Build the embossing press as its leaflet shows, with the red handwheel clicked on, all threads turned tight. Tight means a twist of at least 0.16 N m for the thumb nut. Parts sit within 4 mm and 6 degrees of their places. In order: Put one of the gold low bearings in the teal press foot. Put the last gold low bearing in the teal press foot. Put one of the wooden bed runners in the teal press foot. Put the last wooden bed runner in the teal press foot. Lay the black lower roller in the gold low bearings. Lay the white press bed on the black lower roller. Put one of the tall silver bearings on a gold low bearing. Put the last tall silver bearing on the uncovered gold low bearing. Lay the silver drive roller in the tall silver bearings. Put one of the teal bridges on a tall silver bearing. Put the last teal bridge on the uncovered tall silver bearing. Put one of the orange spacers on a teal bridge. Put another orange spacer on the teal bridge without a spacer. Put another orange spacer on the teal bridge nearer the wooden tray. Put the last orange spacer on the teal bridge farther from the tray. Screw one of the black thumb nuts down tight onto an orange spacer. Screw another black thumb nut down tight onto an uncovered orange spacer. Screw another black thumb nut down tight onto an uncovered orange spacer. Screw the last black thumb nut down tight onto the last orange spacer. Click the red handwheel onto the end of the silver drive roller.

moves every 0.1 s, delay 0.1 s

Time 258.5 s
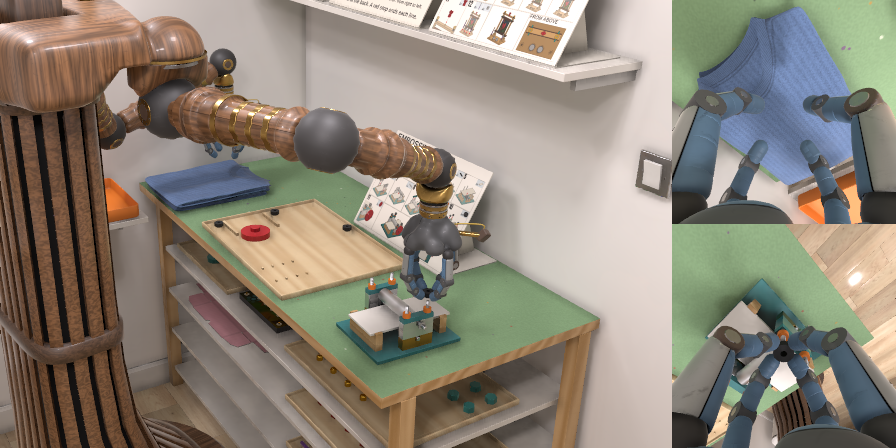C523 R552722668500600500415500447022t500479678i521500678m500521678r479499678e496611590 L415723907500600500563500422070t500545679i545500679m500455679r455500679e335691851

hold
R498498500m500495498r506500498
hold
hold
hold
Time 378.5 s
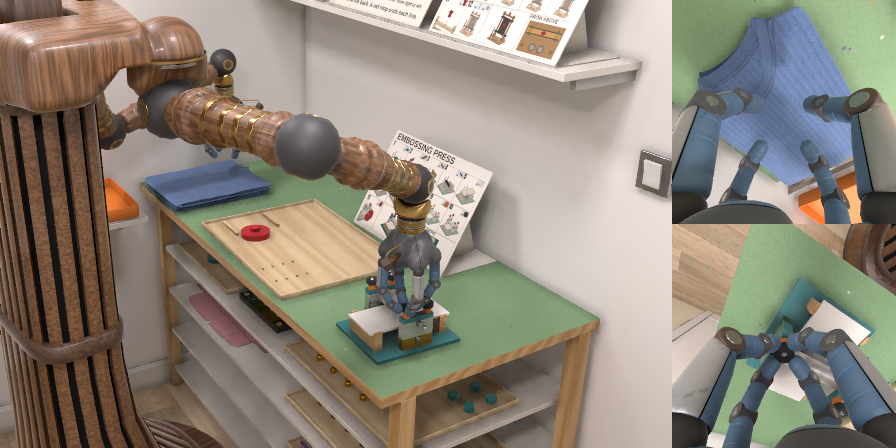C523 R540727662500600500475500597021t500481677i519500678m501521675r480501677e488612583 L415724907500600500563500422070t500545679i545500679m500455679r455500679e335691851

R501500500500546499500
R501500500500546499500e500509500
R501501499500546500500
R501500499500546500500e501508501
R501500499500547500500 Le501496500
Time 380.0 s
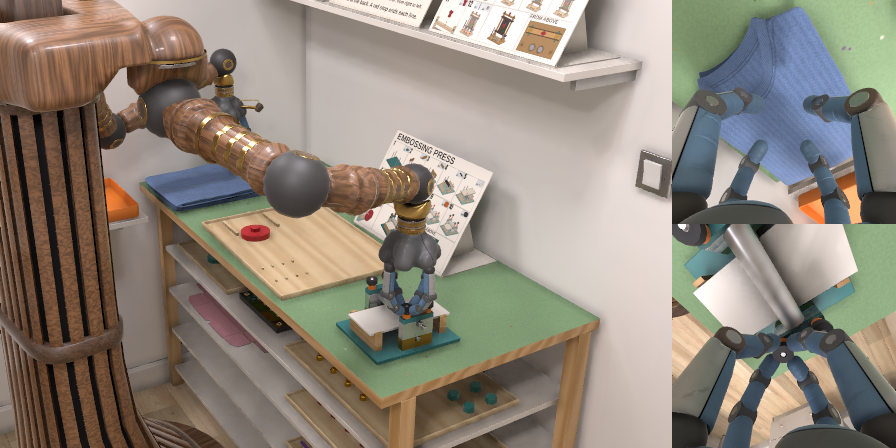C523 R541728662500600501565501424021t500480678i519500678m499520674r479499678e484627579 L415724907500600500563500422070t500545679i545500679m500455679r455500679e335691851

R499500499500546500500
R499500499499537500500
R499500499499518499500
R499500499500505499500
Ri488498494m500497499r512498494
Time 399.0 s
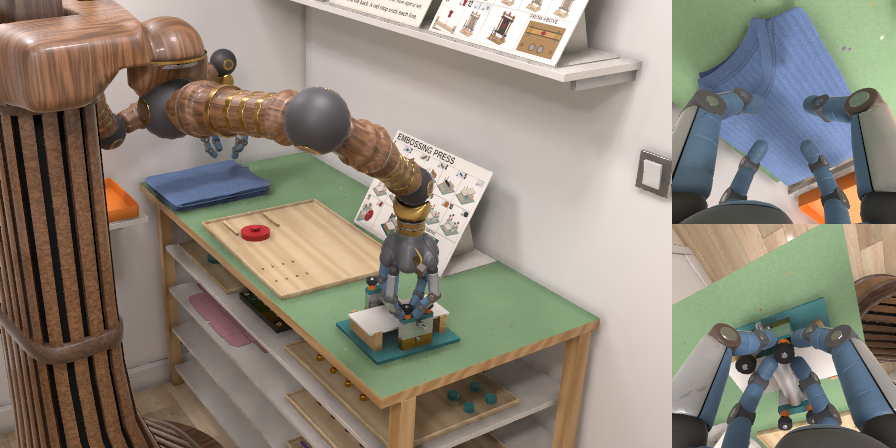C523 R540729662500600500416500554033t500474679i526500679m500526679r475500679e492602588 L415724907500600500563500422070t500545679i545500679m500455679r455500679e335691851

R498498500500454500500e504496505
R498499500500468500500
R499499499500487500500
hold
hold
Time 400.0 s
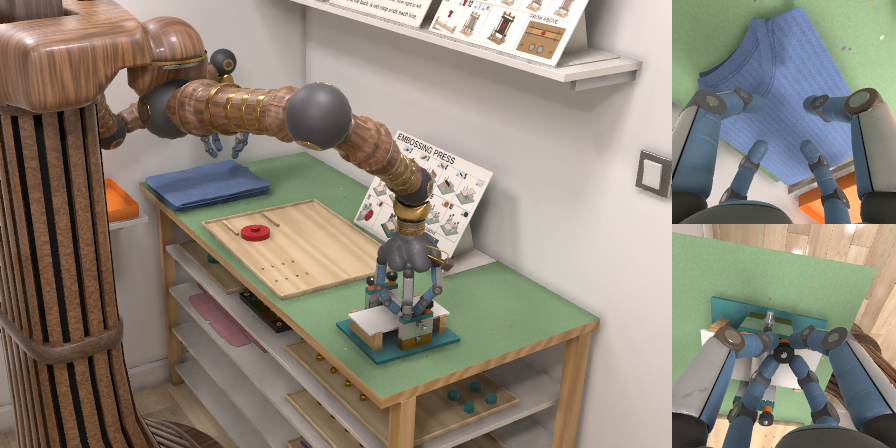C523 R540728662500600500401500512024t500478679i522500679m500522679r478501680e493601588 L415723907500600500563500422070t500545679i545500679m500455679r455500679e335691851

R499499500500541500500t500501499i498501499m500498499r503499498
R499500500500546500500t500505497i492501496m500492496r509499495e502504501
R499500500500547500500t500509494i486501492m500486492r515499491
R499499500500547500500t500511494i483501491m500484491r517499491e501504500
R499499500500547500500r517499491
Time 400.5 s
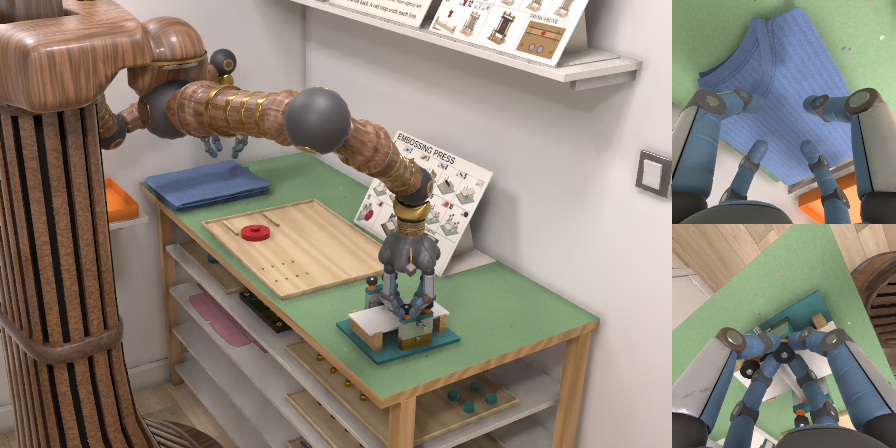C523 R540728662500600500441500581021t500480678i520500679m500520679r480501679e492602588 L415724907500600500563500422070t500545679i545500679m500455679r455500679e335691851

R499499500500547500500i484500491e502503501
R499498499500547500500
R499498500500547500500e501504500
R499499500500547500500
R499499500500547500500e501505500
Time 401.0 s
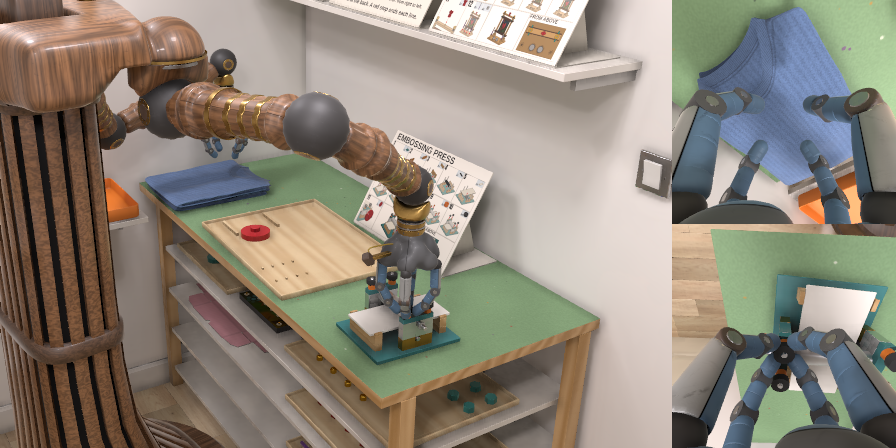C523 R540729662500600500528500596020t500480678i520499679m500520678r481500679e492604587 L415724907500600500563500422070t500545679i545500679m500455679r455500679e335691851

R499498500500547500500
R499498500500546500500e500504499
R499499500500546500500
R499498500500547500500e501505500
R499498500500547500500
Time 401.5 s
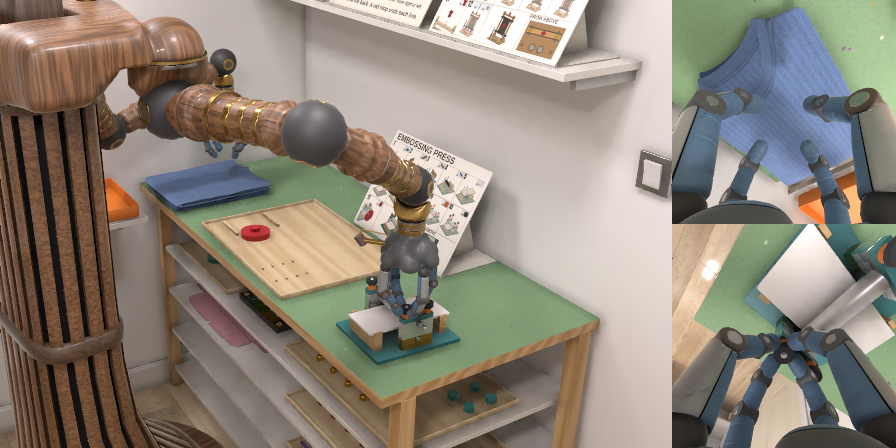C523 R540729662500600500593500536020t500480678i520499679m500520678r480501679e491607586 L415723907500600500563500422070t500545679i545500679m500455679r455500679e335691851

R499499500500547500500e500505499
R499498500500547499500
R499498500500547499500e499507498
R499498500500547500500e500506499
R499498500500547500500
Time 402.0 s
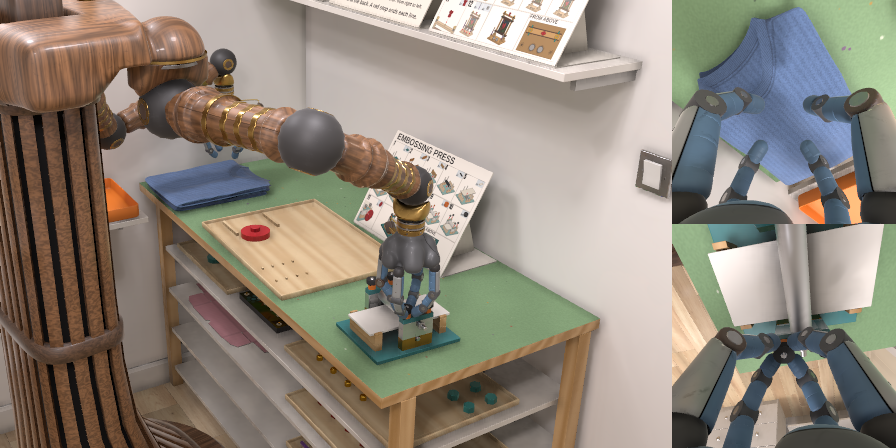C523 R540729662500600500585500448020t500480678i520499678m500520678r480500679e490610584 L415723907500600500563500422070t500545679i545500679m500455679r455500679e335691851

R499498500500546500500e499505498
R499498500500546499500
R499498500500547499500e500507500
R499498499500547500500
R499498500500532500500
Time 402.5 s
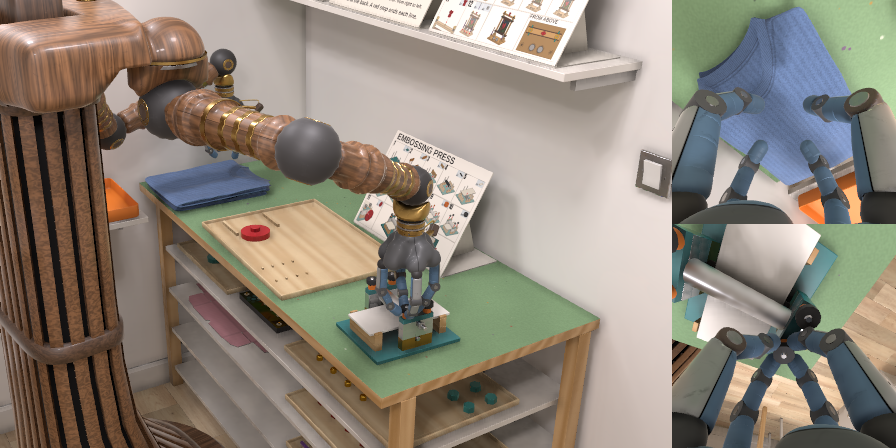C523 R540729662500600500511500401020t500480678i520499678m500520678r480500679e489613583 L415724907500600500563500422070t500545679i545500679m500455679r455500679e335691851

R499498500500513500500
hold
Rt500508496i488500493m499489494r513500493
Rt500507496i489500494m499491495r512500493
hold
Rm500490495
R499497499t500507497r512500494
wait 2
R498497499500498499500t500508496e502496502
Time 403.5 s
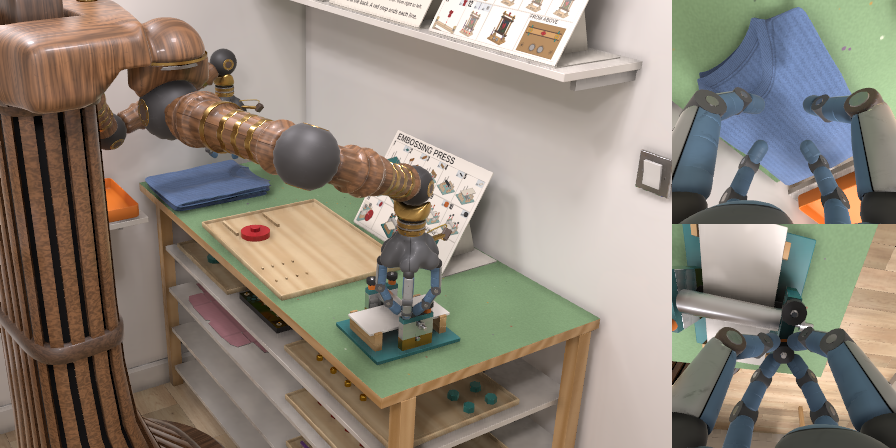C523 R540729662500600500491500400021t500480679i520499678m499520678r480500679e488615582 L415724907500600500563500422070t500545679i545500679m500455679r455500679e335691851

R498497499500495499500t500503498i495500498m500495498r506500497
R499498500500490500500t500499500i501500500m500501500r500501500
R499498500500482500500t500499500r499501500
R499498500500470500500t500498500i502500500m500502500r498501500e505494505
R498498500500459500500t500498500i502500500m500502500r498500500
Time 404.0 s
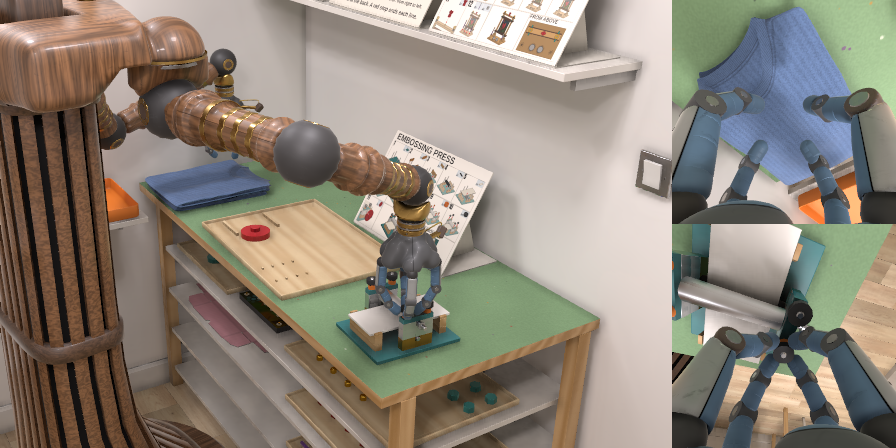C523 R540728662500600500508500400023t500478679i521500679m499521679r478500680e488614582 L415723907500600500563500422070t500545679i545500679m500455679r455500679e335691851

R499498500500455500500t500497500i503500500m500504500r497500500e505494505
R499499500500454500500m500502500
R498500500500454500500i502499500e505495505
R498500500500455500500m501501500r498500500
R499499500500468500500i501500500
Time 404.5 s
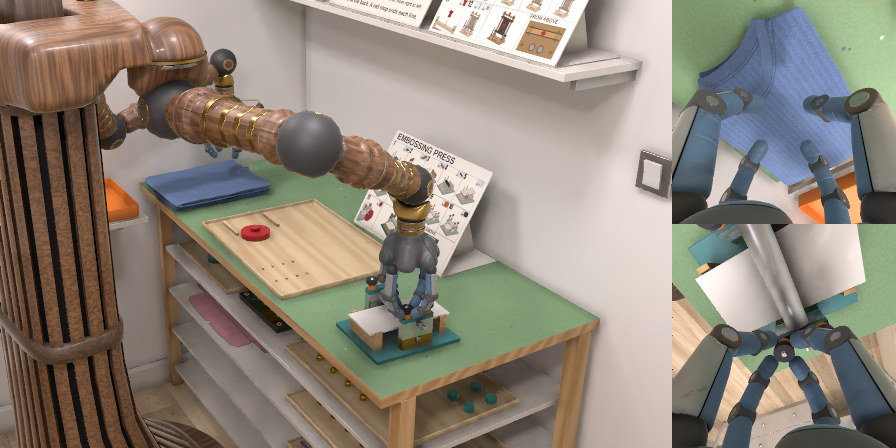C523 R540728662500600500580500440030t500475679i524500679m499524678r475500679e489610584 L415724907500600500563500422070t500545679i545500679m500455679r455500679e335691851

R499499499500487500500
hold
hold
hold
hold
hold
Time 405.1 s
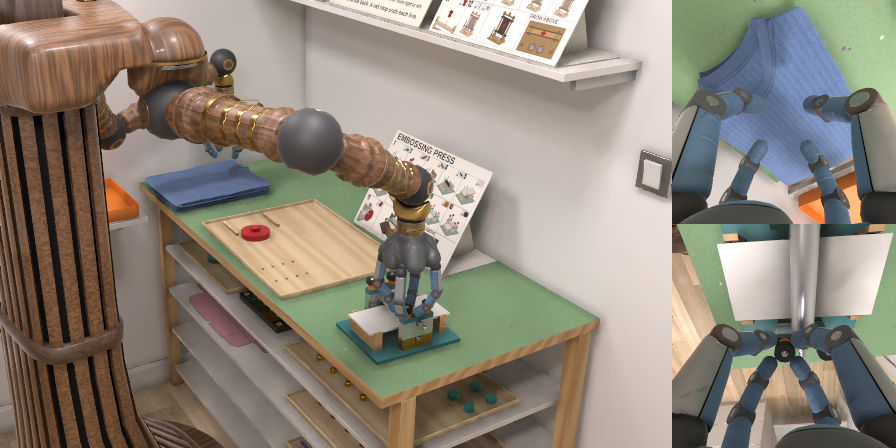C523 R540728662500600500594500466031t500475679i525500679m500525678r474500679e489610584 L415724907500600500563500422070t500545679i545500679m500455679r455500679e335691851

hold
R499500500
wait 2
R499499500500502500500t500502500i499500500r502500500e504498504
R499499500500505500500t500506500i495500500m500496501r506500500
R499498500500510500500
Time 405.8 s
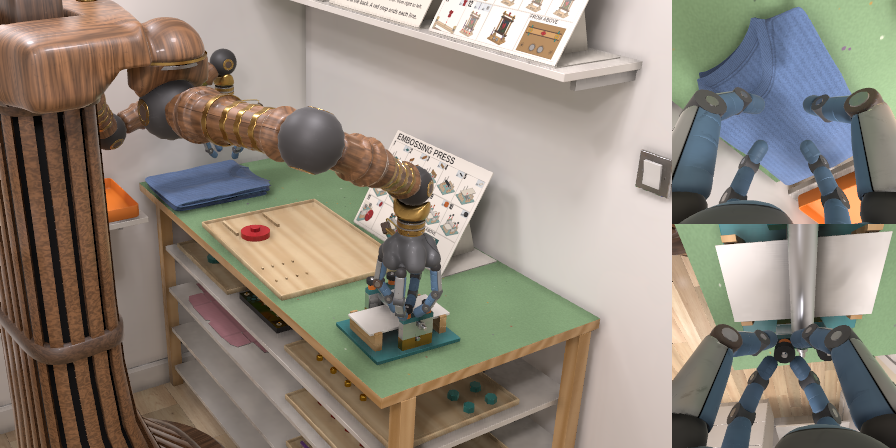C523 R540729662500600500593500463030t500476679i525500679m500525678r475500679e490609584 L415724907500600500563500422070t500545679i545500679m500455679r455500679e335691851

R499499500500517500500t500506500i495500500m500495500r507500499
R499499500500530500500t500500499i499500499m500494499r507500499
R499499499500541499500t500503498i496501498m500496498r504500498e499505498
R499500499500545499500t500508496i490501495m500490495r509499495
R499500500500546500500t500513494i484501492m499486492r514499491e500507499
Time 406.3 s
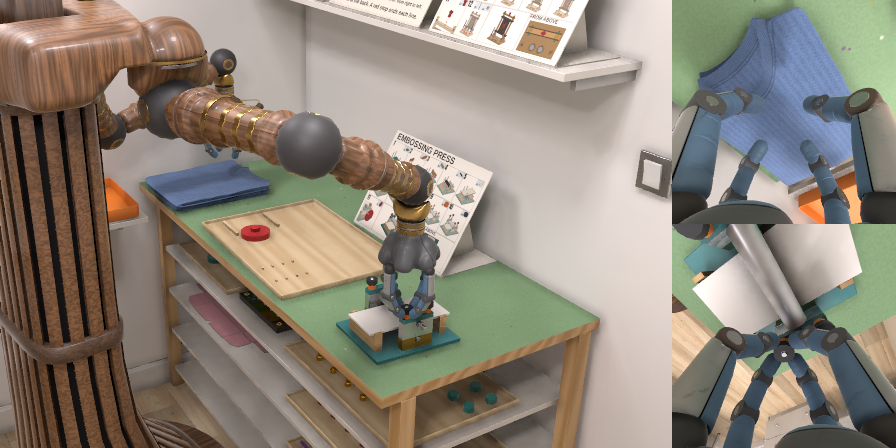C523 R540728662500600500561500420022t500479679i522499679m500520679r480501680e489611583 L415723907500600500563500422070t500545679i545500679m500455679r455500679e335691851

R499499500500546500500t500513493i483501491m499485491r516499490
R500499500500546500500r516498491e500506499
R500498500500532500500
R499498499500512500500t500512494m500485492
hold
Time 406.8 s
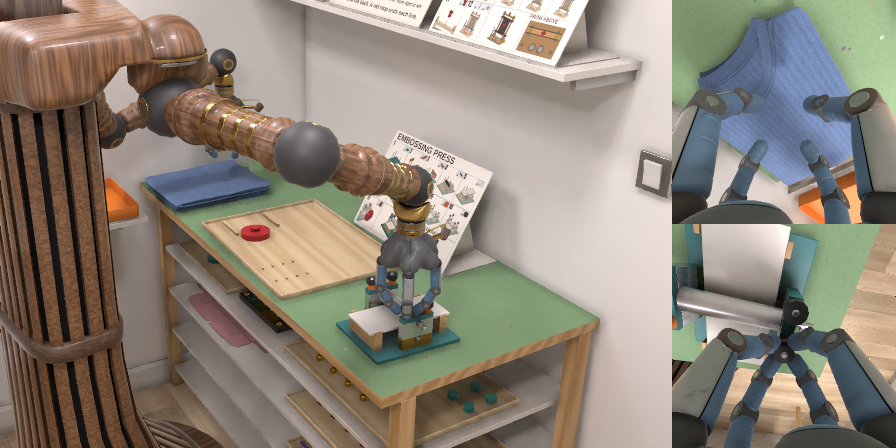C523 R540729662500600500492500400019t500481679i520500678m500520678r481501679e488615582 L415723907500600500563500422070t500545679i545500679m500455679r455500679e335690851

hold
R499498500500498500500t500508496i490500495m500490495r511499495
R499498500500495500500t500502499i497500499m500498499r503500499
R499498499500490499500t500499500i501500500m500501500r499500500
R499499499500483499500t500499500i501500500m500501500
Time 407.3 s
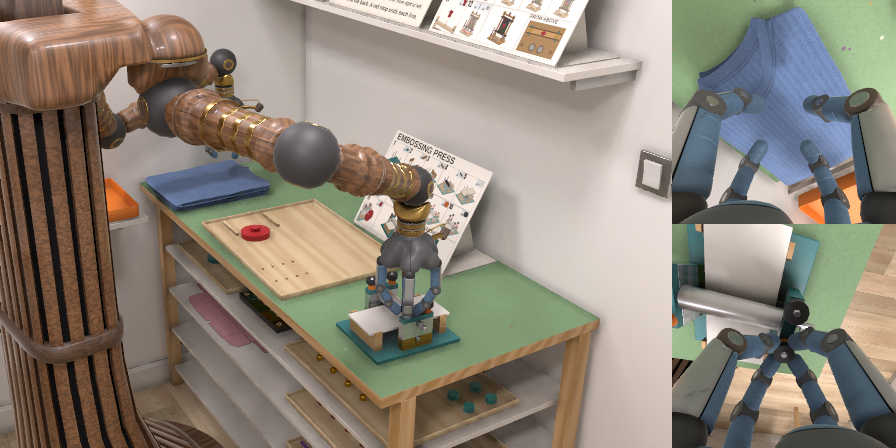C523 R540728662500600501497501400021t500480679i521500679m499520679r480500679e488615582 L415723907500600500563500422070t500545679i545500679m500455679r455500679e335690850

R499499500499470500500t500498499i502500499m501502499r499500499e505493504
R499499500499459500500t500498499i502500499m501503499r498501499
R499499500500455500500t500496499i504500500m500504500r496501499e504493504
R499499500500454500500
R498500501500453500500i505497501m500501500e505495505
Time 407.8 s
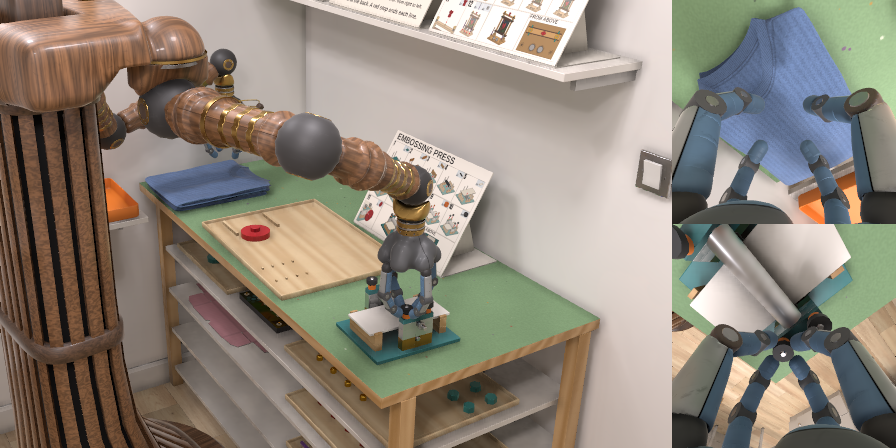C523 R541728662501600500561500421030t500475679i523502678m500524678r476501678e489611583 L415724907500600500563500422070t500545679i545500679m500455679r455500679e335691851

R499500501500453500500
R499499500500454500500i500499500m500501500e507490508
R499499499500454500500i499500500r500499500e507484508
R499498499500454500500t500501500
R499498500500454500500e505495506
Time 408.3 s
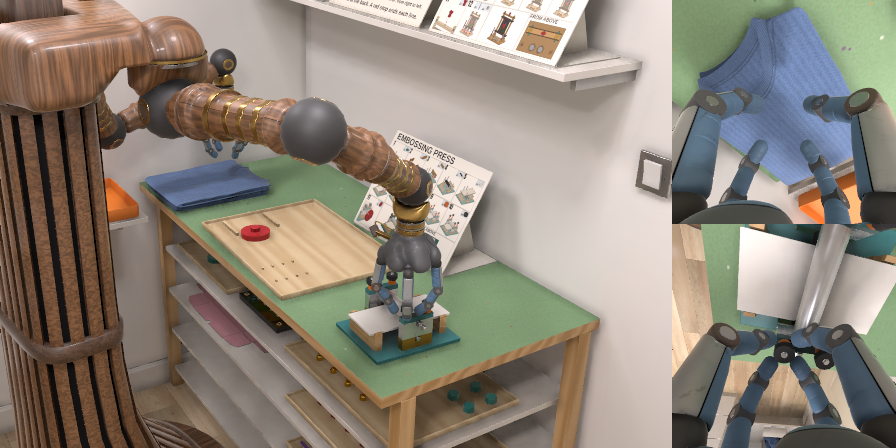C523 R540729662500600500600500491032t500474679i526499679m500525678r475501678e491606586 L415723907500600500563500422070t500545679i545500679m500455679r455500679e335691851

R499499500500454500500
R499499500500454500500e503497503
R498500501500454500500m504502501
R499500501499454500500m503503502e505497505
R499499500500454500500m501501501
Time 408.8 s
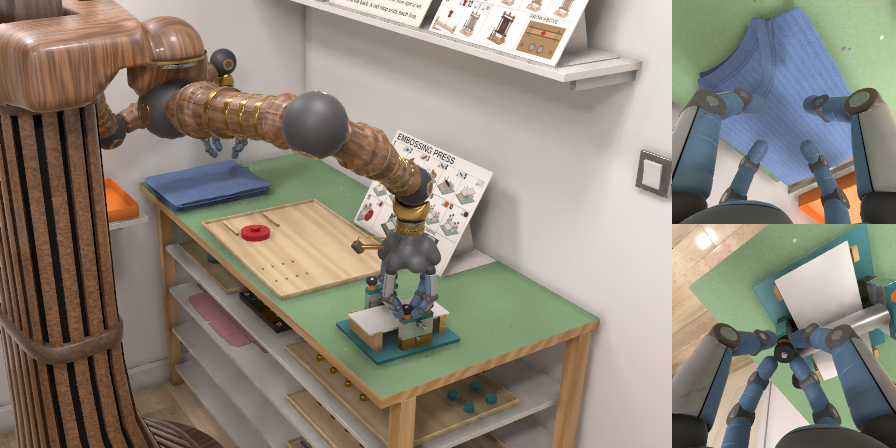C523 R540728662500600500563500578031t500475679i526499679m500525678r475500678e491604587 L415723907500600500563500422070t500545679i545500679m500455679r455500679e335691851

R499499499500454500500e504496505
R499499499500454500500
R499499500500454500500
R499499500500467500500e503499503
R499499500500486500500
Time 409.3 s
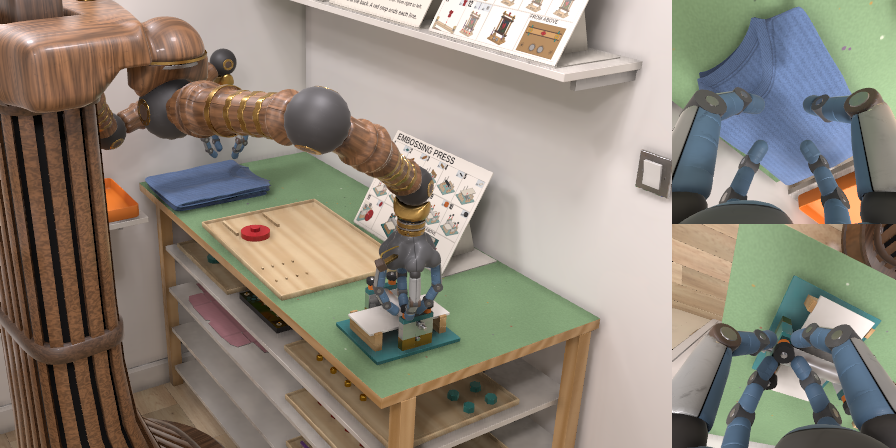C523 R540728662500600500486500599032t500475679i526499679m501526679r475500678e492602588 L415723907500600500563500422070t500545679i545500679m500455679r455500679e335691851

hold
Rr499501501
hold
R499499500500501500500t500504501i496501501m499495500r504501501
R499499500500503500500t500504500i496501500
R499500500500508500500t500505500i495500500m500495500r505501500
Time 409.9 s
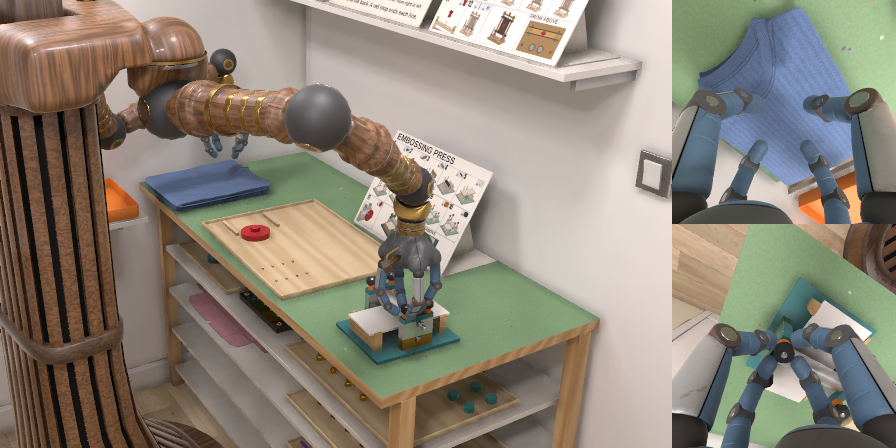C523 R540728662500600500475500597030t500475679i525500679m500525679r475499679e492601588 L415723907500600500563500422070t500545679i545500679m500455679r455500679e335691851

R499499499500514500500t500506500i494500500m500494500r506500500
R499499499500525500500t500501500m500494500r506500500
R499499500500537500500t500502498i496500497m499495497r505500497e502502501
R499500500500544500500t500506495i490500493m499489493r511499493
R499500500500546500500t500511493i484501490m499484489r517499489e501504500
